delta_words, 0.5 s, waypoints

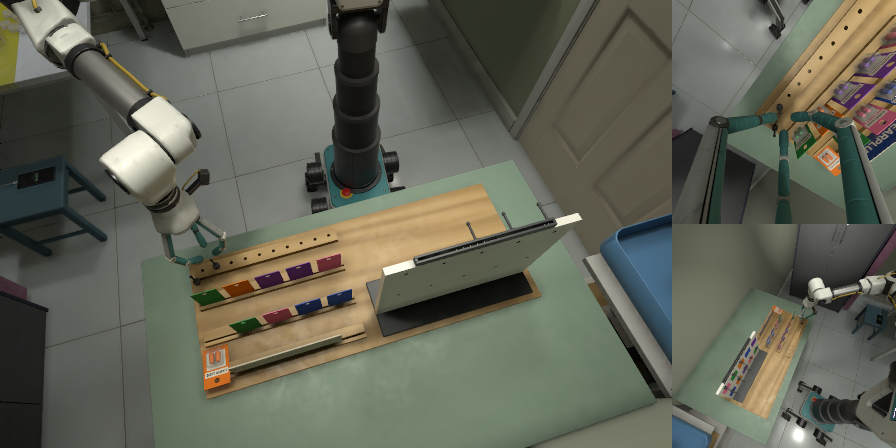R -301 769 322, 3 100 -5, 43 -6 -90, 24, tips 0 -18 199, 16 9 199, -16 9 199. Base. Camera 889, -3 90 44, 100 4 0

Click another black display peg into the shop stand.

R left 7 down 84 away 1 tipaway 3 tipleft 1 close 1i499500500m500500500 B500500500
